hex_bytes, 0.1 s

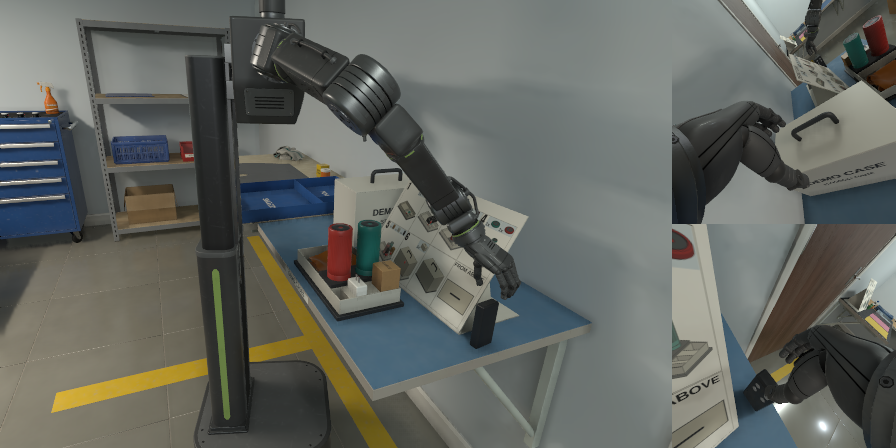R 337 411 748, 14 98 16, 80 -2 -60, 43, tips 13 12 104, 17 67 105, 4 67 106, -10 68 102, -23 70 91. L 138 236 1486, 12 98 -16, -60 20 77, 72, tips 13 3 104, 18 -81 105, 3 -81 105, -10 -82 102, -23 -82 89. Base. Camera 1357, 1 36 93, 100 -3 0

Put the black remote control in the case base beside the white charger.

7F67FE8147DD81B8E377B8008008008008008008008008008008008008008008008008008008008008001B6800800800800800800800800800800800800800800800800800800
